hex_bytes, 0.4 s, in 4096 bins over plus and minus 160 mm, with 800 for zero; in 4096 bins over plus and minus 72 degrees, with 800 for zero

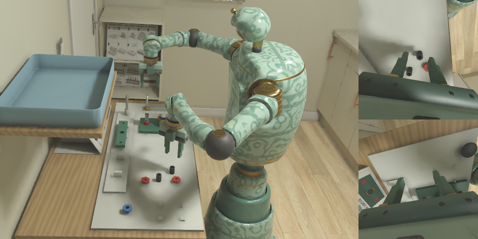R -89 822 1752, 0 100 0, 100 0 5, 64. L 36 867 1258, 1 100 2, 89 0 -46, 44. Base. Camera 964, 3 50 87, 100 -7 0

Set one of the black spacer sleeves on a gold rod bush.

8008008008008008006C275B85481F8027EE7EA9A1800800800
